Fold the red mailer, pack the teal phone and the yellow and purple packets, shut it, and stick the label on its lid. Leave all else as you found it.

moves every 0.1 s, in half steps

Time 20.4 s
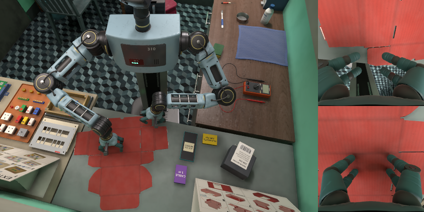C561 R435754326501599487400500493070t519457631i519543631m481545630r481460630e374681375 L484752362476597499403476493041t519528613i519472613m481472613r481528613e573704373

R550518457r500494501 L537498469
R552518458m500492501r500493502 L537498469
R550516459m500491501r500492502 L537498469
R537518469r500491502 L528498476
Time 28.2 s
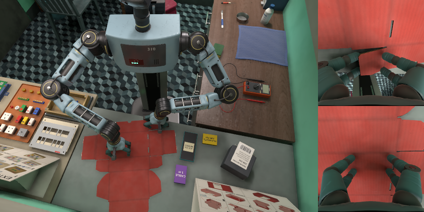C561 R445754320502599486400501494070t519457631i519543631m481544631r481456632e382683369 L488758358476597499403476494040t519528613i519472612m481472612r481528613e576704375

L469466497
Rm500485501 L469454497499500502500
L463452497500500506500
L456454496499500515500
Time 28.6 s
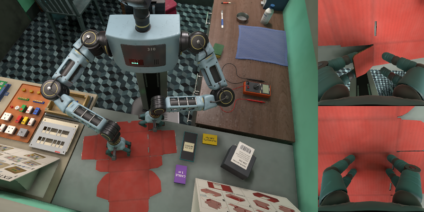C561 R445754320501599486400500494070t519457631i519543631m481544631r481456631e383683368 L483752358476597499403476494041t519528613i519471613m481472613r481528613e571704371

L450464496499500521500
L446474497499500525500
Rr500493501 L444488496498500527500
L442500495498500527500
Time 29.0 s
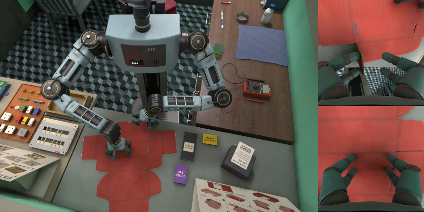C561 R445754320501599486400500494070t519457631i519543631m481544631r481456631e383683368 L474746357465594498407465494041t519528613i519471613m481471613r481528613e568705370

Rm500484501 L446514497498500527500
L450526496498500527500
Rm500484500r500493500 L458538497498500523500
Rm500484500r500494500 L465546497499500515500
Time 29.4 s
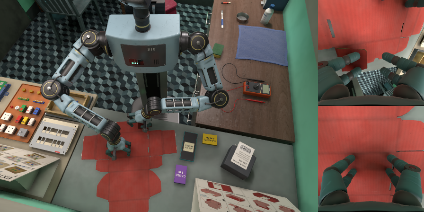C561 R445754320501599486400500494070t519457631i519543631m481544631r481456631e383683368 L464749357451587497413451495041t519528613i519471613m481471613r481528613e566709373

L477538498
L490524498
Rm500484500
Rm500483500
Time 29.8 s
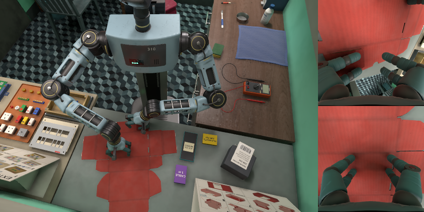C561 R445754320501599486400500494070t519457631i519543631m481544631r481456631e383683368 L461754356448585497415447495039t519528613i519473611m481473611r481528613e564711374

Rr500494501 Li500498502m500498501
Li500497502m500497502
Rr500495501 L504488500i500497503
L517446500i500496503m500496503
L538410489500500500500
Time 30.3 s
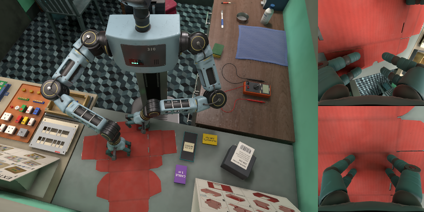C561 R445754320501599486400500494070t519457631i519543631m481544631r481456631e383683368 L461753356448585497415448495040t519528613i519472613m481472612r481528613e565710373

L560398460500500494500m500499500
L577416426501500485500i500500499m500501499
L587450387502500477500i500501499
Rr500496501 L594478358504500474500
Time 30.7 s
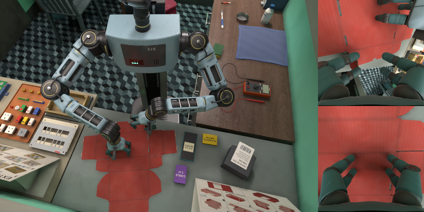C561 R445754320501599486400500494070t519457631i519543631m481543631r481456631e383683368 L472737347453588497412453495042t519528613i519471613m481471613r481528613e571702369

L596494342502500471500
L597502340502498471500
L592514347502498471500
L579534369501498475500
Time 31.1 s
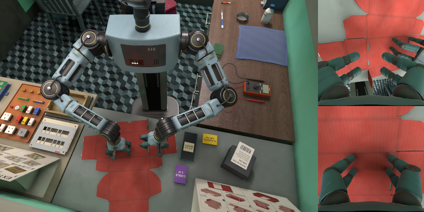C561 R445754320501599486400500494070t519457631i519543631m481543631r481456631e383683368 L488737320468595499405468494041t519528613i519471613m481471613r481528613e569694363

L555564412500500483500
Rr500496501 L531588452
L515604482498500495500
Rm500483499 L505598493
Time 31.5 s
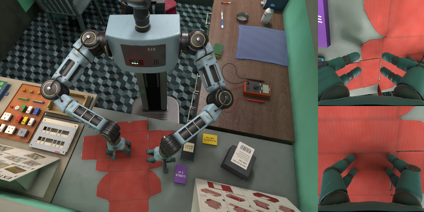C561 R445754320501599486400500494070t519457631i519543631m481543631r481456631e383683368 L495750309475597499403475494041t519528613i519471613m481471613r481528613e565695362

Rr500497500 L496568499
L485538499
L475514499
Rm500486500 L471506498
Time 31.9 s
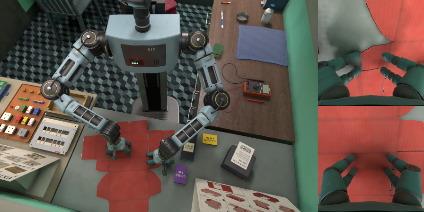C561 R445754320501599486400500494070t519457631i519543631m481541631r481456631e383683368 L494758309476597499403476494040t519528613i519472612m481472612r481528613e562698362

L475504497
Rm500487501 L481502499
L485500501
Rm500487501r500494501 L485494499
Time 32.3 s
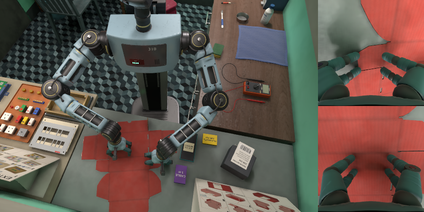C561 R446754320501599486400500494070t519457631i519543631m481542631r481459631e383683368 L492757308477597498403477493042t519528613i519471613m481471613r481528613e560697361

Rm500488501 L487486500
Rr500493501 L487480500
L485476501i500503498m500503498
Rm500489501r500493501 L483474500
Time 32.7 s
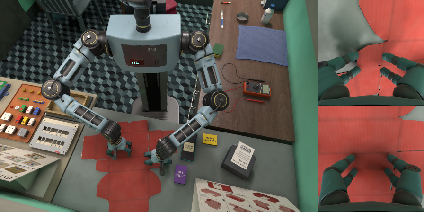C561 R446754320500599486400500494070t519457631i519543631m481541631r481458631e383683368 L492755308476597498403476493043t519528613i519469615m481469615r481528613e560696361

L480472501i500504497m500504497
Rm500490501r500492501 L477472500
L474474501i500504496m500505496
Rm500491501r500491501 L470476500i500504496
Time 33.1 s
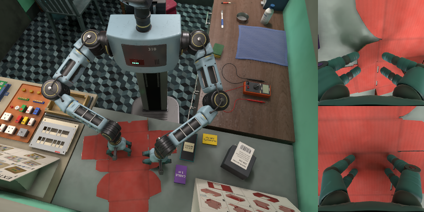C561 R446754320501599486400500494070t519457631i519543631m481541631r481459631e383683368 L490750308477597498403477493042t519528613i519470613m481470614r481528613e560695360

L468478501i500504497
L480488501
Rm500492500r500490500 L514508503
Rr500490500 L544528504
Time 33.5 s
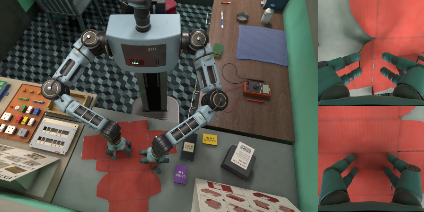C561 R446754320501599486400500494070t519457631i519543631m481540631r481457632e383683368 L488747308476597498403476494039t519528613i519474611m481474611r481528613e559693359

L554548505i500500501m500500501
Rm500495501 L544556504i500498502m500498502
Rm500497501 L523554502
Rm500497501 L500546500
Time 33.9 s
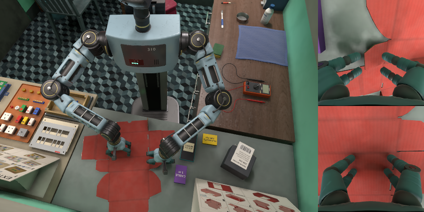C561 R445754320501599486400500494070t519457631i519543631m481540631r481457631e383683368 L495755309476597498403476494040t519528613i519473612m481473612r481528613e564696362

R504522501m500498501 L471528498i500499501
L455508496
Rm500499501 L456488496
L467474498
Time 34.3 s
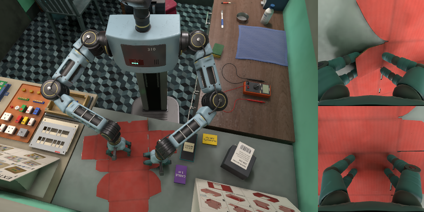C561 R446754320501599486400500494070t519457631i519543631m481540631r481457631e383683368 L490757309476597499403476494040t519528613i519472613m481472612r481528613e559697361

Rm500499501 L471460498
Rm500500502 L467452496499500504500
Rr500490500 L458454497500500511500
Rm500501501r500490499 L453458495500500517500
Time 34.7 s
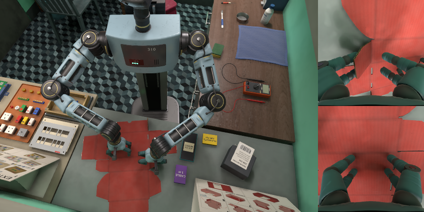C561 R446754320501599486400500494070t519457631i519543631m481541631r481458631e383683368 L484750308474597498404474494041t519528613i519471613m481471613r481528613e556695359

Rm500501501r500489499 L446468495500500523500
L442480495499500525500i500500499
Rm500502501 L441494497499500525500
L442506495498500527500
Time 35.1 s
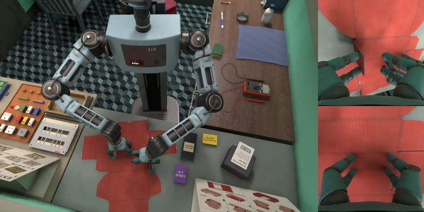C561 R446754320500599486400500494070t519457631i519543631m481542631r481456631e383683368 L475746307461592498408461494041t519528613i519471613m481471613r481528613e553696359

Rm500502501 L446520497496500526500
Rm500502501r500492500 L452534497497498525500
Rr500493500 L458544497497500518500
Rm500503501 L469546497
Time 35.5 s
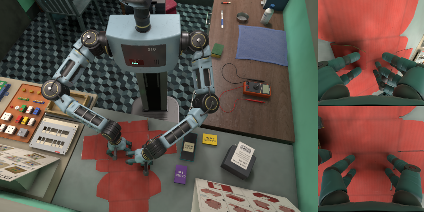C561 R446754320500599486400500494070t519457631i519543631m481542631r481455631e383683368 L466750307449586497414449494041t519528613i519472612m481472613r481528613e550700360

L481532499
Rr500494500
Rm500504501 Li500499501m500498501
Rr500494501 Li500498502m500498502
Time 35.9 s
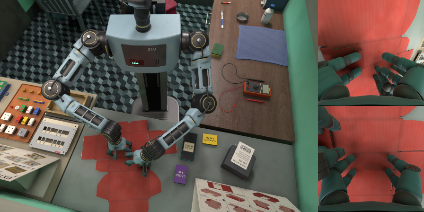C561 R446754320500599486400500494070t519457631i519543631m481542631r481455631e383683368 L464754307447585496415447495039t519528613i519473611m481473611r481528613e548701361

Lm500497502
Rr500494501 L498504499m500497503
L508470501i500497503m500496503
Rm500504501 L525428503e536486496
L555402514501498498500i500498501m500497502
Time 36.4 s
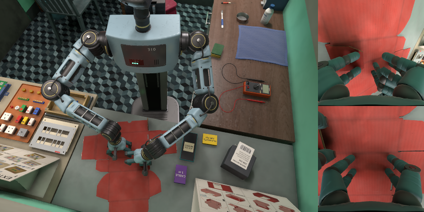C561 R446754320501599486400500494070t519457631i519543631m481542631r481455631e383683368 L466747307447585496415447495042t519528613i519471614m481470614r481528613e550700360

Rr500495500 L582402531501500492500i500500499
L612432555503500482500i500501499m500501499
Rm500505501r500496500 L634464576504502474500
L648488590505502470500
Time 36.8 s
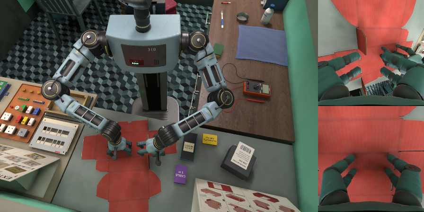C561 R446754320501599486400500494070t519457631i519543631m481543631r481456631e383683368 L482736314454589496411454494041t519528613i519471613m481470614r481528613e566696363

L652500596504502467500m500501499
Rm500505501 L647514592505500470500
L635530585505500470500
L598556563504502478500
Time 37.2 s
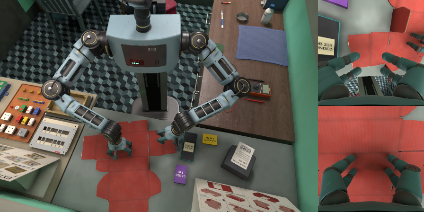C561 R446754320501599486400500494070t519457631i519543631m481543631r481456631e383683368 L509739331471596497405471494041t519528613i519471613m481471613r481528613e586692375

L560580540504502484500
Rm500505500r500496500 L525596518
L509600505
L497578501
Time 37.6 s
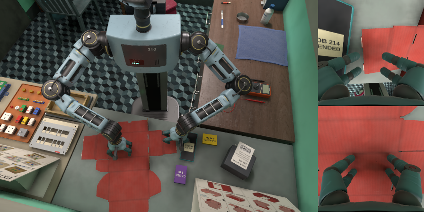C561 R447754320501599486400500494070t519457631i519543631m481544631r481457631e383683368 L514755335475597499403475494041t519528613i519471613m481472613r481528613e589695380

L489548500
L478522500
L468508499
Rm500504501 L468504499m500499501
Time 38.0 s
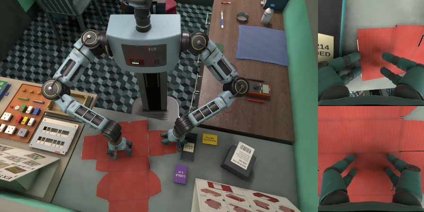C561 R447754320501599486400500494070t519457631i519543631m481544631r481457631e383683368 L511758335476597498403476494040t519528613i519473612m481473612r481528613e587697379

Rr500495501 L477502498
L483498500i500499501
L485494501i500499501
L485488501
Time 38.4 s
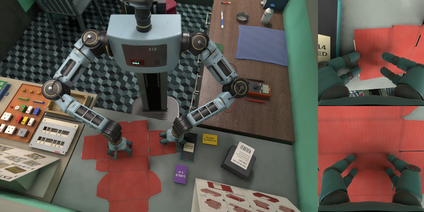C561 R447754320501599486400500494070t519457631i519543631m481545631r481458631e383683368 L510757334477597499403477494042t519528613i519470614m481470614r481528613e585698378

Rm500502501 L487482500
L487476500i500501499
Rm500502501r500494501 L485472499m500503498
Rm500502501r500494501 L483470500i500503498m500504497
